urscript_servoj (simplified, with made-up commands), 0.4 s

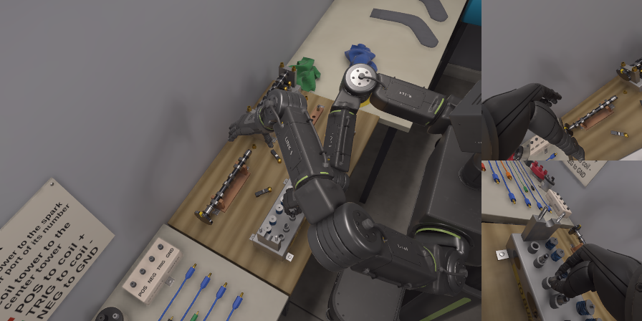R joints 100 6 -108 111 52 -67 92, 434 119 95, 4 1 -100, 90 44 4, 2, tips 13 29 104, 15 48 106, 6 38 53, -9 35 47, -18 35 43. L joints 140 24 -119 87 104 -68 57, 565 87 374, 0 0 -100, -100 0 0, 81, tips 13 10 103, 18 -89 104, 3 -90 105, -11 -90 102, -24 -88 86. Torso joints 697. Base. Camera 275 560 1108, 33 -45 -83, -88 -46 -10
right: servoj([1.7497, 0.1022, -1.8820, 1.9334, 0.9036, -1.1690, 1.6091])
right: rq_move(249)
right: set_thumb([0.013, 0.029, 0.104])
right: set_index([0.015, 0.048, 0.106])
right: set_middle([0.006, 0.038, 0.053])
right: set_ring([-0.009, 0.035, 0.047])
right: set_little([-0.018, 0.035, 0.043])
left: servoj([2.4491, 0.4238, -2.0721, 1.5264, 1.8167, -1.1863, 1.0001])
left: rq_move(0)
left: set_thumb([0.013, 0.010, 0.103])
left: set_index([0.018, -0.089, 0.104])
left: set_middle([0.003, -0.090, 0.105])
left: set_ring([-0.011, -0.090, 0.102])
left: set_little([-0.024, -0.088, 0.086])
set_torso([0.697])
set_base([0.000, 0.000, 0.0000])

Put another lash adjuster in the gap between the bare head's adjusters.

right: servoj([1.7347, 0.0985, -1.8919, 1.9296, 0.8843, -1.1669, 1.6164])
right: rq_move(255)
right: set_thumb([0.016, 0.043, 0.099])
right: set_index([0.015, 0.033, 0.101])
right: set_ring([-0.009, 0.036, 0.047])
right: set_little([-0.018, 0.035, 0.042])
